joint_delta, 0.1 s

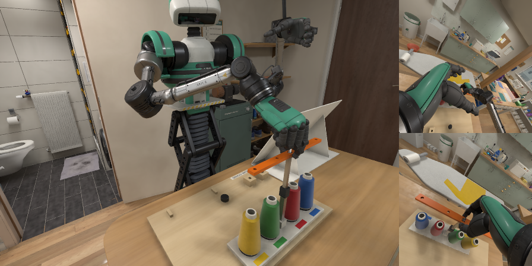R joints 54 31 -45 84 39 -70 38, 622 -149 253, 5 15 -99, 100 0 5, 6, tips 16 32 124, 16 61 125, 7 45 63, -10 42 56, -22 41 51. L joints 41 26 -17 127 49 -72 91, 468 25 531, 16 -94 -29, -98 -18 4, 96, tips 15 12 123, 21 -106 124, 4 -106 125, -13 -107 122, -28 -104 102. Torso joints 428. Base. Camera 842 -545 464, -78 51 -36, 56 83 -5

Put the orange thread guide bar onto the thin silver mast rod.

R501500500500500499500503t500498500i500502500m500500500r499500500l501499501 B500500500
